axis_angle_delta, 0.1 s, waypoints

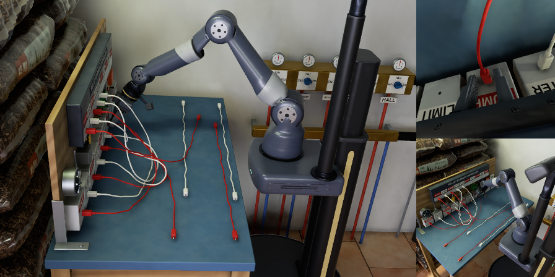R 685 -116 63, 51 1 -86, -2 100 0, 28. Base. Camera 447 1559 900, -7 -88 -47, -100 4 6

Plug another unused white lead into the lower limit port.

position: -5.1 -1.8 5.0; rotation: 0.00 0.00 -1.00 9.2
base: 0.0 0.0 0.0
